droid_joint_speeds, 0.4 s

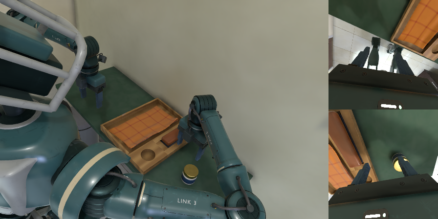R joints 87 66 -75 115 -87 101 -119, 404 -295 88, 1 0 -100, -21 -98 0, 78. L joints 114 36 -89 125 -66 91 -92, 313 95 148, 0 -1 -100, -1 -100 1, 72. Torso joints 262. Base. Camera -120 -428 701, 68 34 -65, 55 -82 15

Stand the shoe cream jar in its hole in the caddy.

[-0.03, 0.50, 0.08, 0.28, 0.10, 0.00, -0.21, 0.29, 0.00, 0.00, 0.00, 0.00, 0.00, 0.00, 0.00, 0.34, 0.000, 0.000, 0.000, 0.000]
